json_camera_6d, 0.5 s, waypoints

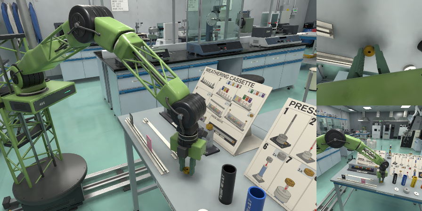R 102 237 716, 4 92 40, 81 20 -55, 27. Base. Camera 519, -4 -92 -40
{"arm": {"position": [0.102, 0.237, 0.716], "rotation": [0.581, -0.344, 0.737, 0.813, 0.202, -0.546], "gripper": 0.027}, "base": [0.000, 0.000, 0.000]}

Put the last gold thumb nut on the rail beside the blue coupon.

{"arm": {"position": [0.098, 0.140, 0.689], "rotation": [0.451, -0.378, 0.809, 0.892, 0.147, -0.428], "gripper": 0.000}, "base": [0.000, 0.000, 0.000]}
